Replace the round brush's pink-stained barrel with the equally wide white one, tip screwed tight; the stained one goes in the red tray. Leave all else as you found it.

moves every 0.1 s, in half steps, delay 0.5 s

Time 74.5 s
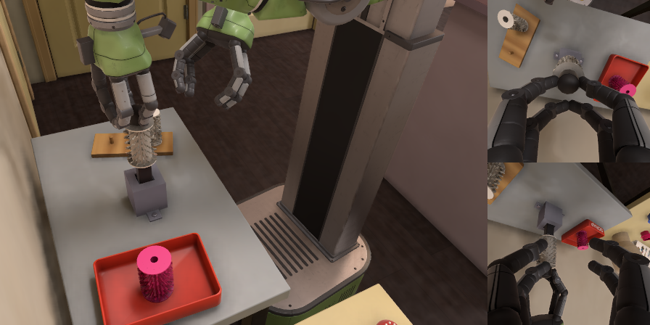C543 R489598399472574439591499458056t518464646i518536646m482536646r482464647e515571512 L460596378500600500554500416023t518518646i518480646m482495642r482506642e533548401

L515500514500624500500
L517498511500624500500
L519498507500622500500e517500504
L519498503500622500500e517508504
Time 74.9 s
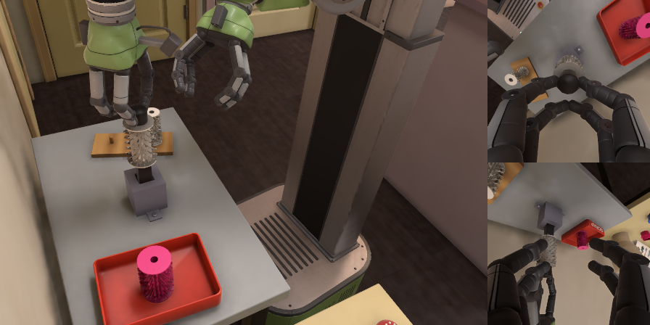C543 R489598399472574439591499458056t518464646i518536646m482536646r482464647e515571512 L460596382500600500467500406023t518518646i518480646m482495642r482506642e533545402

Re500496500 L520498499500624500500e515512503
L520498494500624500500t501479491i499530486e514510500
L519500493500624500500i499530486e513506499
L516500489500624500500i499530486e508504498
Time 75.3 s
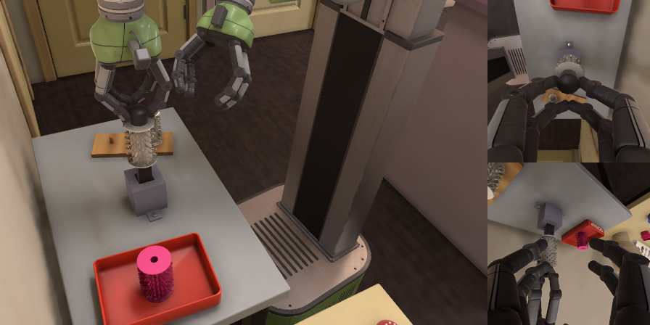C543 R489598400472574439591499458056t518464646i518536646m482536646r482464647e515571512 L463596385500600500406500467023t518518646i518480646m482495642r482506642e536542404

L513498487500616500500t500484494i499523491m500511494r500489494e505502496
L508498491500574500500t500495498i500508497m500504498r500496498
L504498498500528500500t499500500i500499500m500499500r500501500
Lt500501500i500499500m500499500r500501500
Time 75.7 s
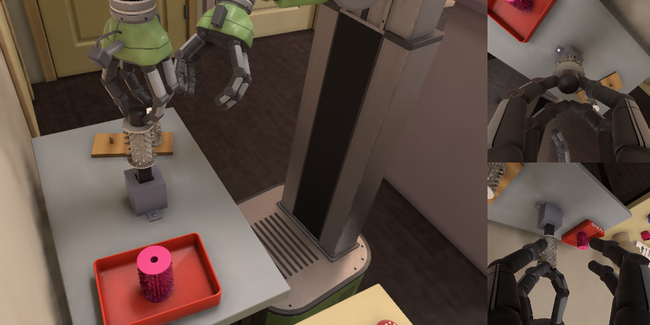C543 R489598399472574439591499458056t518464646i518536646m482536646r482464647e515571512 L467596384500600500415500553023t518518646i518480646m482495642r482506642e540544405

Lt500501500i500499500m500498500r500501500
L502500501500500500500t500502500i500498500m500498500r500502500
Lt500505499i500495500m500492501r500508501
Lt500505500i500495500m500487503r500512503
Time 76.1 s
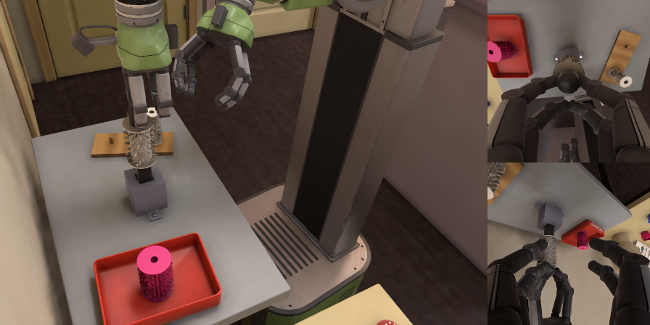C543 R489598399472574439591499458056t518464646i518536646m482536646r482464647e515571512 L468596382500600500466500594025t519520647i518479646m482494642r482507643e542544404

Lt500502500i500498500m500487503r500512503
Li500501500m500490503r500509502
L501498503500492500500i500502500m500494502r500506501
L497498508500450500500i500502500m500496501
L494498513500404500500r500502501
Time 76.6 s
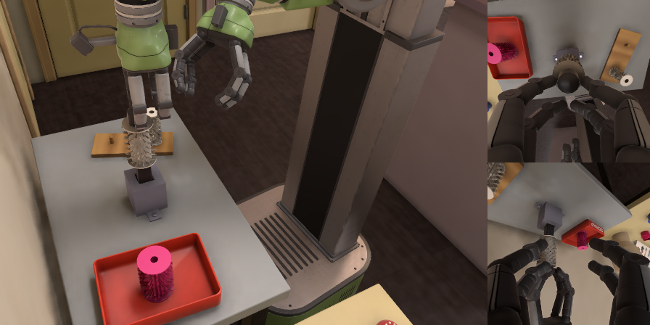C543 R489598399472574439591499458056t518464646i518536646m482536646r482464647e515571512 L468596382500600500466500594035t519525646i518474646m482487643r482514644e542544404

L490498512500382500500
L485498512500378500500
L485500509500376500500
L485500505500376500500
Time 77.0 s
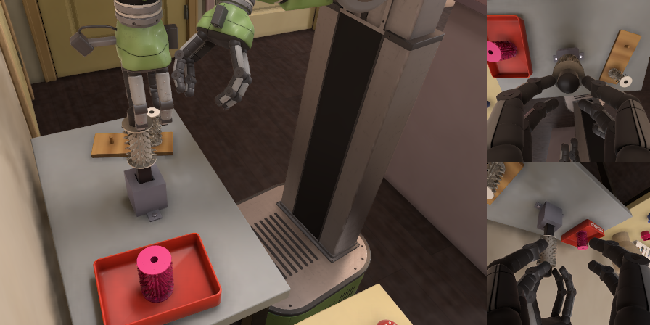C543 R489598399472574439591499458056t518464646i518536646m482536646r482464647e515571512 L468596383500600500461500592034t519525647i518474646m482477646r482523646e541544404

L484498499500378500500
L483498496500376500500
L487498491500376500500
L489498488500378500500
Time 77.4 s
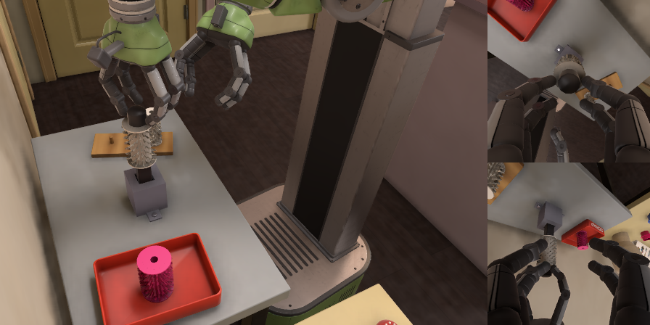C543 R489598399472574439591499458056t518464646i518536646m482536646r482464647e515571512 L465596385500600500405500532033t519525647i518475646m482475646r482525647e539548404

L491498485500376500500
L495500485500376500500
L499500483500378500500
L505498482498378499500e494508491
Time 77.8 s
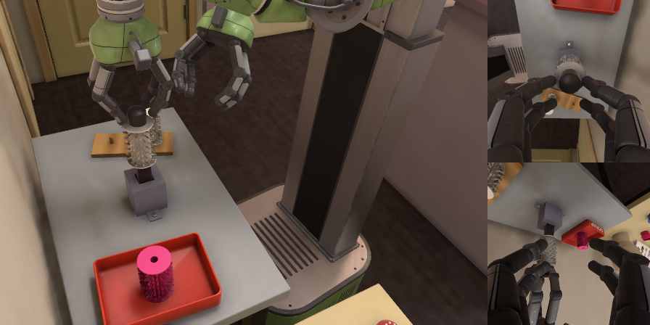C543 R489598400472574439591499458056t518464646i518536646m482536646r482464647e515571512 L461596384500600500423500436033t519525647i518475646m482475646r482525647e533553403

L508498484498376499500e499500494
Re500500500 L511498486500376500500e508494495
L515500488499378502500e509498497
Re501504498 L516500489500378500500e513498499
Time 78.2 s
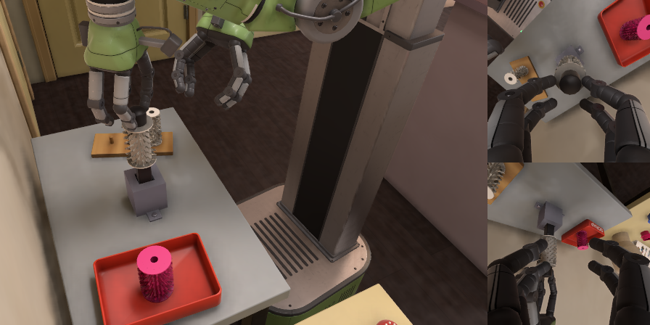C543 R489598399472574439591499458056t518464646i518536646m482536646r482464647e515571512 L460596381500600500491500400033t519525647i518475646m482475646r482525647e531556402

Re501506498 L519500493500376500500e514496500
Re499506497 L521498497500376500500e515496503
Re499506497 L519498503500376500500e517498504
L519498507500376500500e516500505
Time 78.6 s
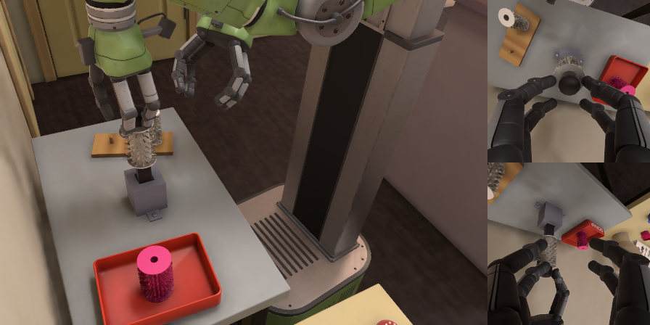C543 R489597399472574439591499458056t518464646i518536646m482536646r482464647e515571512 L461596378500600500572500431033t519525647i518475646m482475646r482525647e531556400

L517498511500378500500e513506506
L516498512500376500500e510514506
L514500516500376500500
L509500515500386500500t500497500i500502500m500502500r500497500
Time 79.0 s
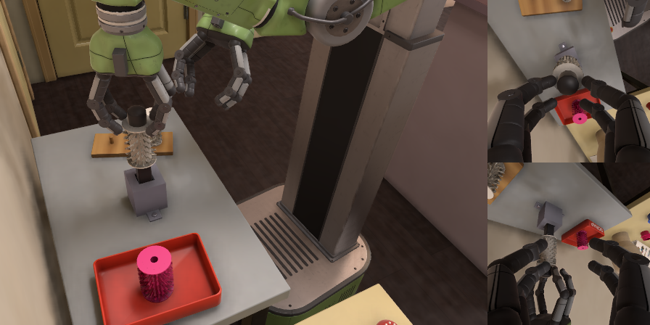C543 R489598399472574439591499458056t518464646i518536646m482536646r482464647e515572511 L465596376500600500599500514033t519525647i518475646m482475646r482525647e534556400

L505498510500428500500t500492500i500508500m500508500r500495500
Lt500495500i500510500m500510500r500495500
L502500501500496500500t500495500i500505500m500505500r500495500
Lt500500499i500499500m500504500r500495500
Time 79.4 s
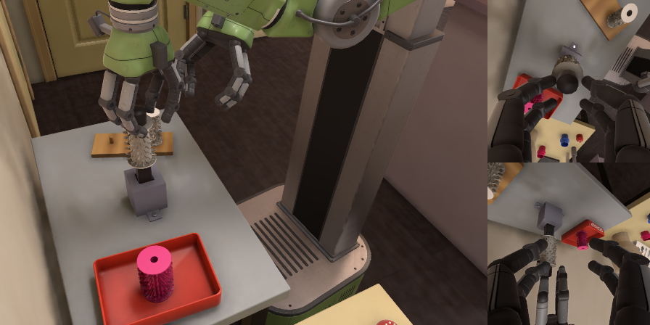C543 R489598400472574439591499458056t518464646i518536646m482536646r482464647e515573511 L468596378500600500551500586033t519525647i518475646m482475646r482525647e537557402

Lt500498499i500503499m500501500r500499500
Lt500487495i500521492m500516493r500484493
Lt500476490i500536483m500530484r500470484
Lt500469484i500544474m500537476r500463477
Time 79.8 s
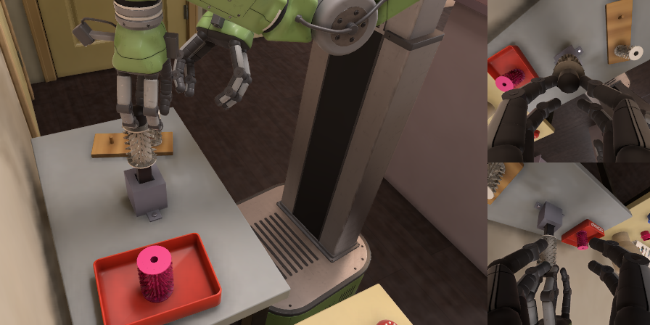C543 R489598399472574439591499458056t518464646i518536646m482536646r482464647e515573511 L469596380500600500510500600026t519521647i518479647m482483647r482520647e537560402

Lm500527482r500473483
Lt499469484r500473483
L502496501
hold
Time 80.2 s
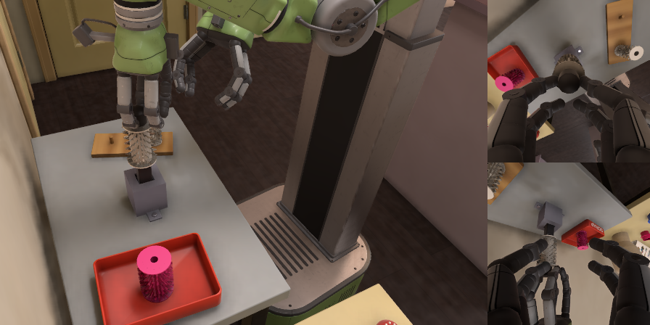C543 R489598399472574439591499458056t518464646i518536646m482536646r482464647e515573511 L469596380500600500510500600023t519520647i518480647m482492643r482510644e537561402

L502496501500508500500
L499498494500550500500
L496498488500594500500
L493498486500618500500
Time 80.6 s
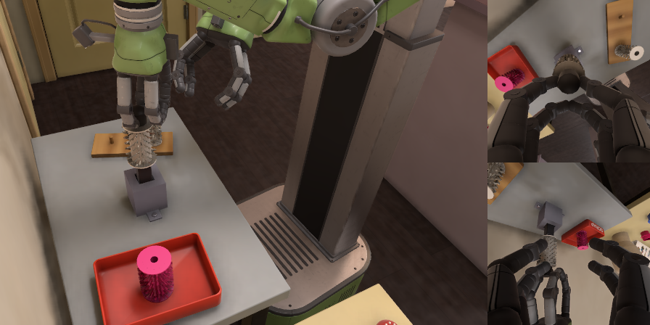C543 R489598399472574439591499458056t518464646i518536646m482536646r482464647e515573511 L469596380500600500510500600022t518519646i518481646m482496641r482506642e537561402

L489498488500624500500
L487498491500624500500
L484498495500624500500
L484498499501622503500
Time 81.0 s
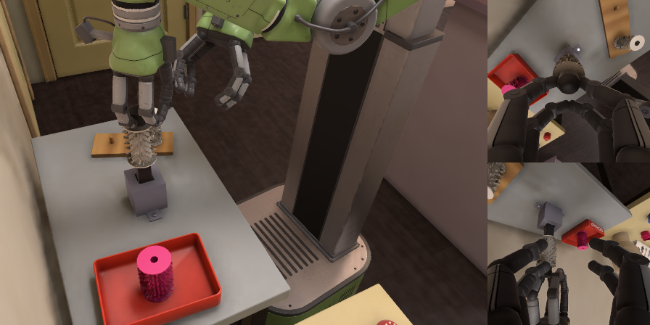C543 R489598399472574439591499458056t518464646i518536646m482536646r482464647e515573511 L468596379500600500533500594022t518518646i518481646m482496641r482506642e537560402

L484498502502622501500
L484498506500624500500
Re500502500 L486498510499624502500e493472503
L489496514499624502500
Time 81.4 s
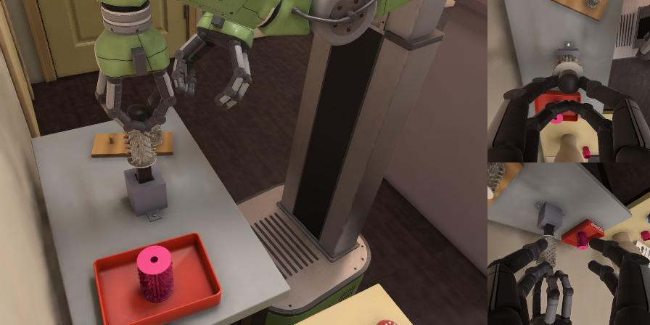C543 R489598399472574439591499458056t518464646i518536646m482536646r482464647e515573511 L465596376501600500597499522022t518518646i518481646m482496641r482506642e535555401

L492498516500624500500
L495498518500622500500
L499498521502622501500
L504498519500624500500
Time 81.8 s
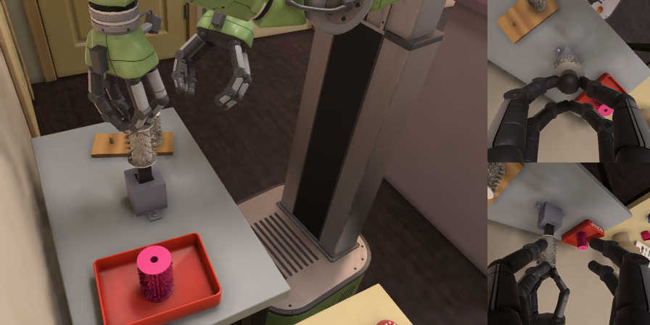C543 R489598399472574439591499458056t518464646i518536646m482536646r482464647e515573511 L462596377500600500585500447022t518518646i518481646m482496641r482506642e533552400

L507498519500624500500t501470485i499542475m500526483
L511498516500622500500i499542475
L514498516500622500500i499542475
L519498512500624500500i499542475r500474483
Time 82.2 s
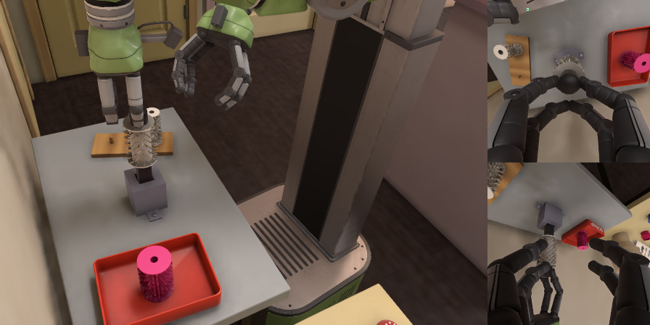C543 R489598399472574439591499458056t518464646i518536646m482536646r482464647e515573511 L460596380500600500512500401022t518518646i518481646m482496641r482506642e533547402

L521498509500624500500i499542475e514498504
L521498504501624498500i499542475e513508501
Re500496500 L520498499501624498500i499542475e512512500
L519498493500624500500i499542475e512508500
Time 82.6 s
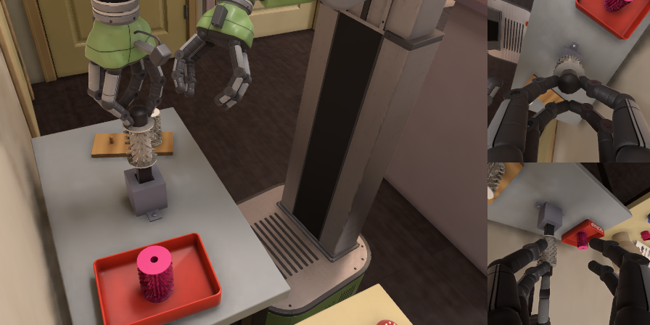C543 R489598399472574439591499458056t518464646i518536646m482536646r482464647e515573511 L461596384500600500430500429022t519518646i518481646m482496641r482506642e535544403

L517498492500622500500i499542475e512504500
L516498489500624500500e508504498
L513498487500616500500t499477489i499534483m500520488r500480488e507502497
L508498491500574500500t500492497i500512496m500507497r500493497e504500498
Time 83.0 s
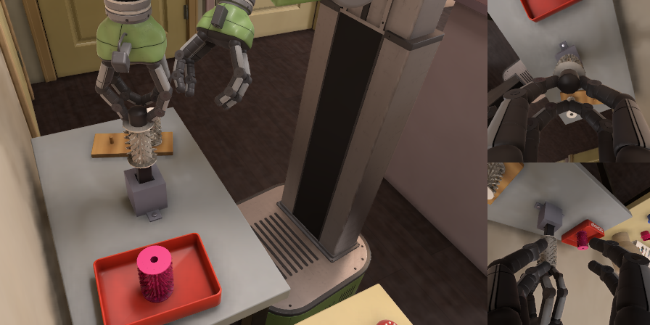C543 R489598400472574439591499458056t518464646i518536646m482536646r482464647e515574511 L465596385500600500403500523022t519518646i518481646m482496641r482506642e539544404

L504498498500528500500t500501500i500500501m500499500r500501500
Lt500501500i500499500
Lt500501500i500499500m500499500r500501500
Lt500502500i500499500m500498500r500501500
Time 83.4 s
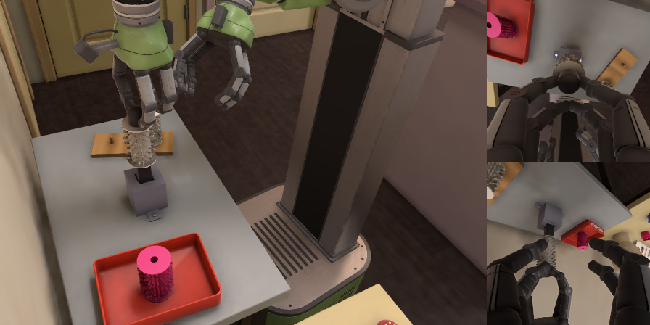C543 R489598400472574439591499458056t518464646i518536646m482536646r482464647e515573511 L468596383500600500447500585022t519518646i518481646m482496641r482506642e541544404

Lt500505500i500496499m500492501r500507501
Lt500505500i500495499m500487503r500512503
Lt500502500i500497499m500486503r500513503
Li500499500m500489503r500510503
L501498503500492500500t499499500i500501500
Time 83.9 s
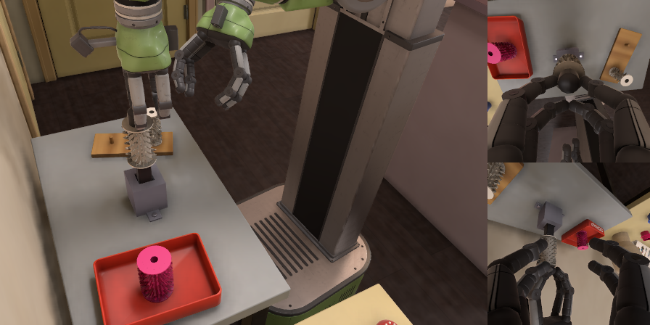C543 R489598399472574439591499458056t518464646i518536646m482536646r482464647e515573511 L468596382500600501466500594027t519521647i518478647m482494642r482508642e541544404

L497498508500452500500m500496501r500503501
L492500512500406500500r500502500
L490500512498382499500
L488498511498376499500r500501500
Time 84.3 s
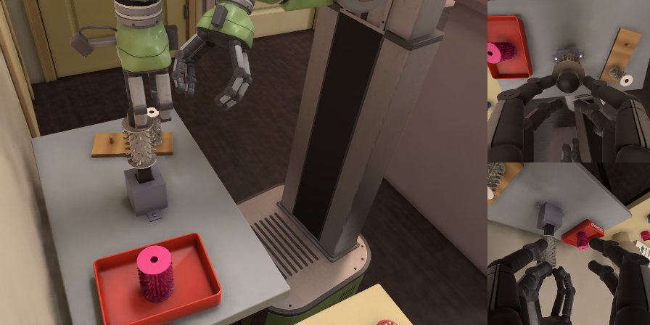C543 R489598399472574439591499458056t518464646i518536646m482536646r482464647e515573511 L468596382500600501466500594036t519526647i518474646m482483645r482518645e541544404

L485500509500376500500
L484500506499376502500
L483498501499376502500
L484498495500376500500
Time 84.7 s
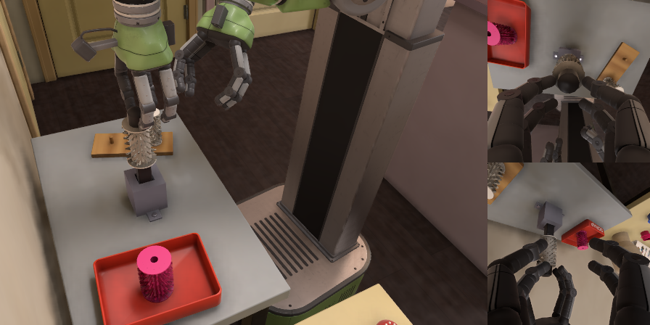C543 R489598399472574439591499458056t518464646i518536646m482536646r482464647e515573511 L468596384500600501437500577034t518525647i518475646m482476646r482524646e540546404

L487498491500378500500
L489500488500378500500
L493500486500376500500
L495498482500376500500
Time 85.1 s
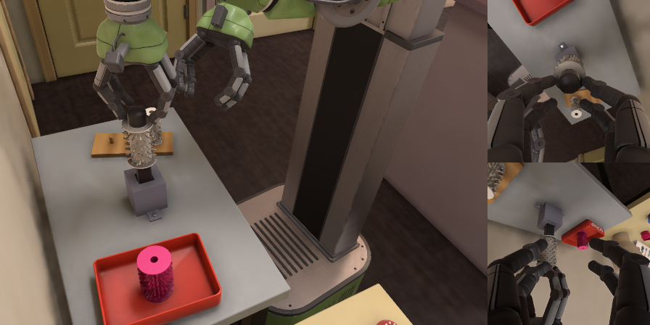C543 R489598399472574439591499458056t518464646i518536646m482536646r482464647e515573511 L463596385500600500401500487034t518525647i518475646m482476646r482525646e536552404

L499498483500378500500
L504498483500378500500e495508492
L508498484499376502500e502500494
L510498485499376502500e505498496
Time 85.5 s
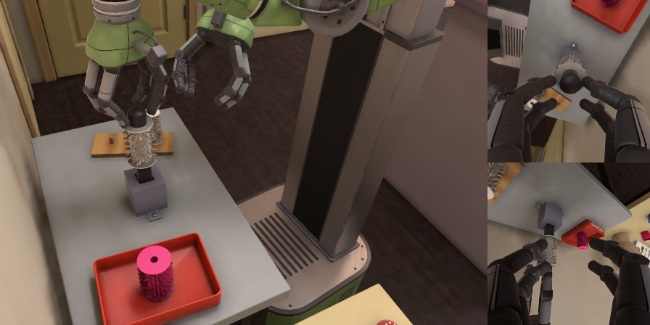C543 R489598400472574439591499458056t518464646i518536646m482536646r482464647e515573511 L460596383500600500448500414034t518525647i518475646m482476646r482525646e532555402

Re500500500 L515500488500376500500e509496497
Re501504498 L518500490500376500500e511496498
Re499506497 L519500493500378500500e514496500
L521498497500378500500e513500501
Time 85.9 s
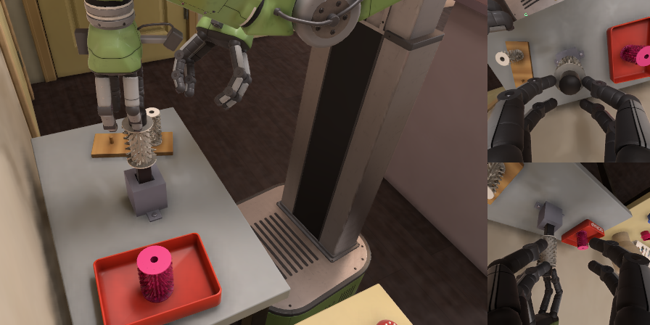C543 R489598399472574439591499458056t518464646i518536646m482536646r482464647e515573511 L460596379500600500535500406034t518525647i518475646m482476646r482525646e531557401

Re501504498 L521498501500376500500e515500503
Re501504498 L520498506500376500500e516498505
L517500511500376500500e515504507
Re500496500 L515498514500376500500e510514506
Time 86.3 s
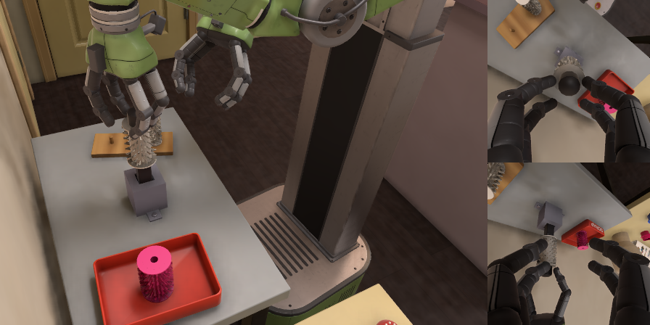C543 R489597399472574439591499458056t518464646i518536646m482536646r482464647e515573511 L462596377500600500591500459034t518525647i518475646m482476646r482525646e532556400

L513500518500376500500e506518506
Re501492503 L509498515500386500500t500497500i500502500m500502500r500498500e500522504
L505500510500428500500t500491500i500508500m500507500r500492500e499518502
L502498504500472500500t500497499i500504499m500503499r500496499e497506501
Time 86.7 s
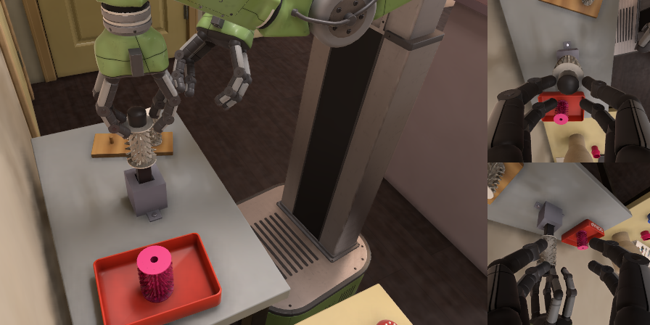C543 R489598399472574439591499458056t518464646i518536646m482536646r482464647e515574511 L467596377500600500583500555034t518525647i518475646m482476646r482525646e537557401

Lt500488496i500518494m500517494r500482494
Lt500479490i500532485m500530486r500470485
Lt500471485i500540477m500537479r500464478
Li500539478m500525485r500476485
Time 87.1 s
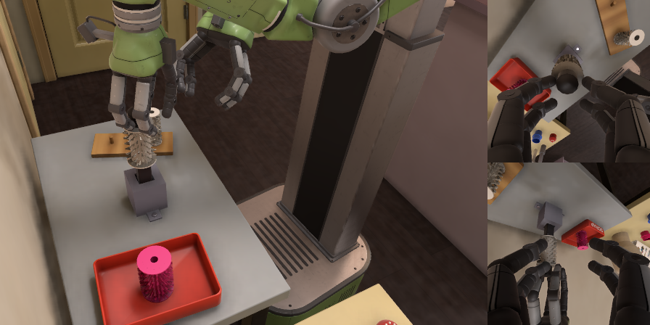C543 R489598399472574439591499458056t518464646i518536646m482536646r482464647e515574511 L469596380500600500522500598033t518524647i518475646m482476646r482524646e538560402

Lt500470485i500540477m500524486r500476486
L502496501
Lt500471486
hold
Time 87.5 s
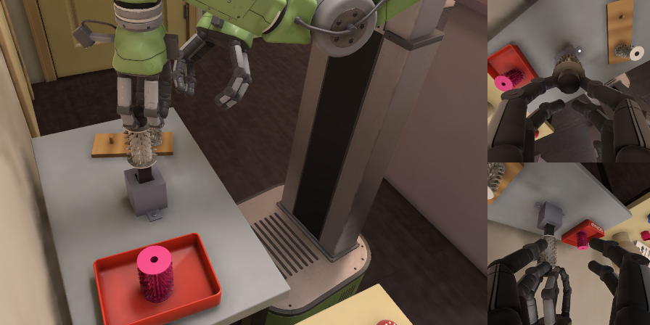C543 R489598399472574439591499458056t518464646i518536646m482536646r482464647e515573511 L469596380500600500509500600023t518519646i518480646m482493641r482506641e537561402

hold
hold
L502496501
hold
L502496501
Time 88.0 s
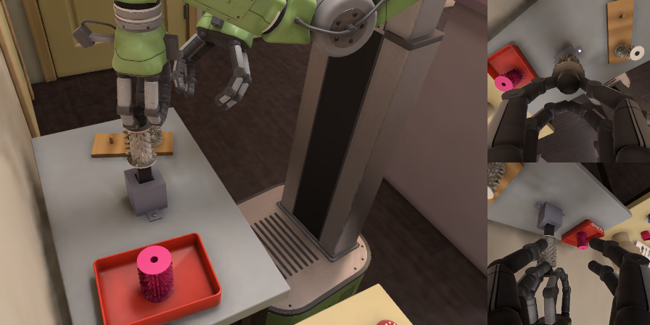C543 R489598399472574439591499458056t518464646i518536646m482536646r482464647e515573511 L469596380500600500510500600022t518518646i518481645m482495641r482505641e537561402

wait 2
L499496494500550500500
L496496488500600500500
L493498486500622500500
L489498488502622501500
L487498491502624501500
L484498495499624502500
L484498499499624502500
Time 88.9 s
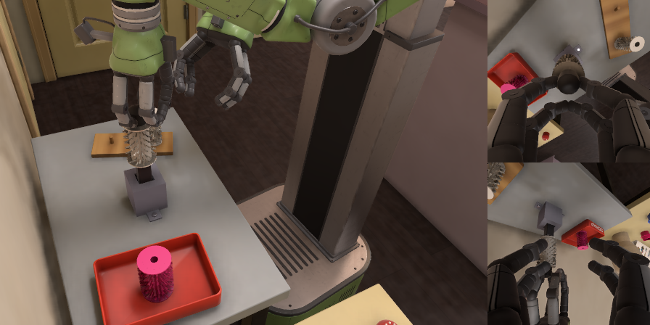C543 R489598399472574439591499458056t518464646i518536646m482536646r482464647e515573511 L468596379501600500533500594022t518518646i518480645m482495641r482505641e537560402

L484498502500624500500
Re500502500 L484498506500622500500e490472501
Re500504500 L485498509500622500500e493472503
Re501504498 L489498514502624501500e495476504
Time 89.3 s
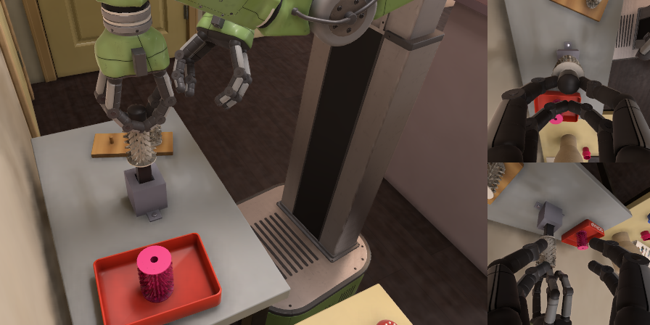C543 R489598399472574439591499458056t518464646i518536646m482536646r482464647e515573511 L465596376500600500597500523022t518518646i518481645m482495641r482505641e535555401

Re501504498 L492498516502624501500e497480505
Re499504497 L495498518500622500500e500480507
Re501504498 L499498521499622502500e505480508
L503498521500624500500
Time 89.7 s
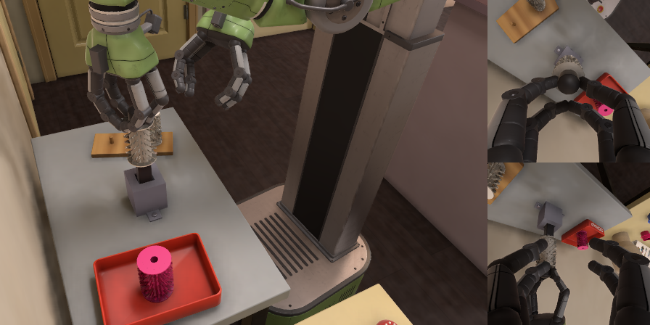C543 R489598399472574439591499458056t518464646i518536646m482536646r482464647e515573511 L462596377500600500585499447022t518518646i518481645m482495641r482505641e533551401

L507498519500624500500
L513498518500624500500
L516498515500624500500
L520498510500624500500
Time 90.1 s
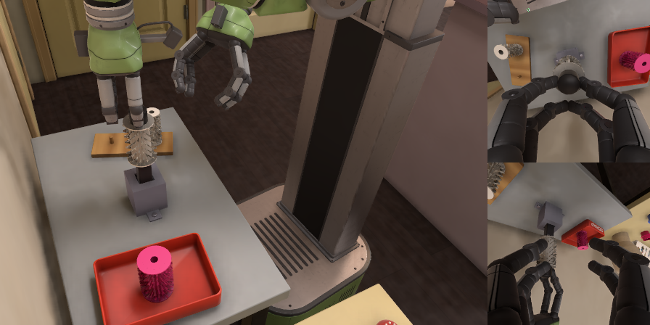C543 R489598399472574439591499458056t518464646i518536646m482536646r482464647e515574511 L460596381500600500500500400022t518518646i518481645m482495641r482505641e533545402

L522498507501624498500e515504503
L524498503501624498500e513514501
Re500506496 L522498500500624500500e513514501
Re501496498 L520498491500626500500e513510499
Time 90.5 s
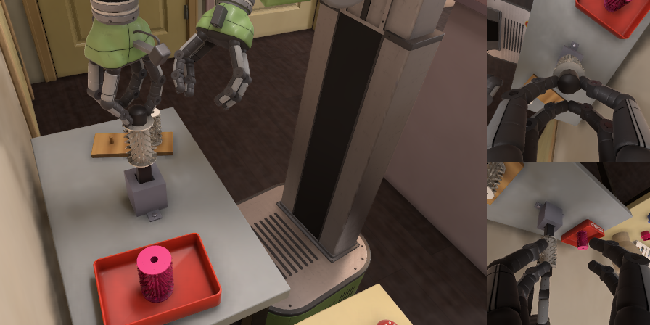C543 R489598399472574439591499458056t518464646i518536646m482536646r482464647e515574511 L461596384500600500429500429022t519518646i518481645m482495641r482505641e535543403

L519498486500626500500e511504498
L512496477499626502500t500477488i501537479e507502497
L503496473499618502500t501482489i500534480m500523486r500478486e503500495
L491496477499576502500t501485492i500532482m500523487r500477487e498500496
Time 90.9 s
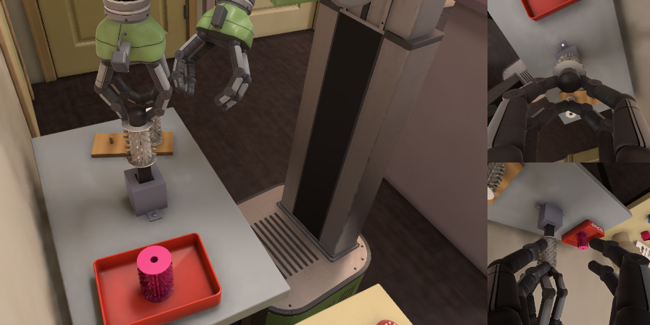C543 R489598400472574439591499458056t518464646i518536646m482536646r482464647e515576510 L464596386500600500401500510020t520518646i518483645m482495641r482505641e538543404

L481494485499530502500t501491496i500526486m500520490r500480490
Lt500494499i500520491m500516493r500484493
L475494494498502503500t500496500i500516493m500513495r500487495
Lt500499501i500511496m500509497r500492497
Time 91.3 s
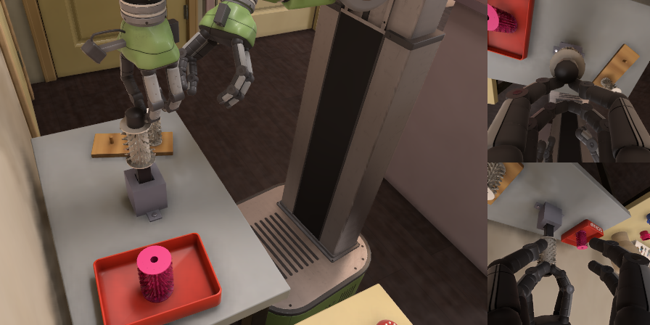C543 R490597400472574439591499458056t518464646i518536646m482536646r482464647e515575510 L470597385501600501446500584000t518505641i518488644m482495641r482505641e542545405

L477496492t501502501i500507497m500505499r500496499
L492504497501500498500t501504502i500504499m500502500r500499500
hold
Li500504498r500498499
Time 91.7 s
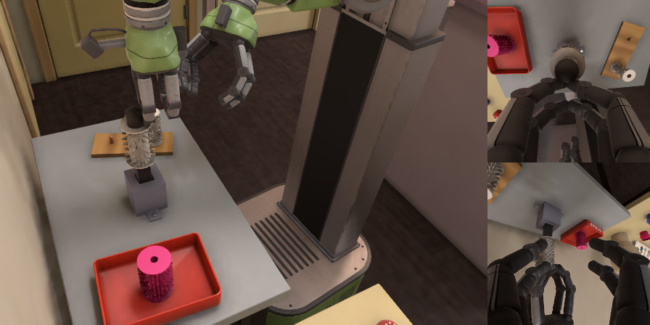C543 R490597400472574439591499458056t518464646i518536646m482536646r482464647e515575510 L472597383502600501466500594000t518503641i518493644m482495642r482505642e542545404

hold
hold
L497500501
hold
